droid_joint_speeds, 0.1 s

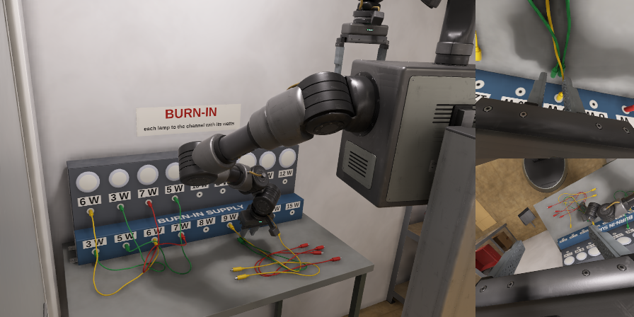R joints 154 -2 -98 103 -56 58 -150, 314 49 634, 0 0 -100, 0 100 0, 110. L joints 49 40 -90 99 -41 -60 136, 504 273 51, 49 12 -86, -23 97 1, 28. Torso joints 925. Base. Camera -603 600 712, 92 -23 -32, -23 -97 5

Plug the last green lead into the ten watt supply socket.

[0.00, -0.01, -0.01, -0.02, 0.00, 0.00, -0.01, 0.00, -0.07, 0.01, 0.08, 0.16, -0.19, -0.10, 0.17, 0.75, 0.000, 0.000, 0.000, 0.00]
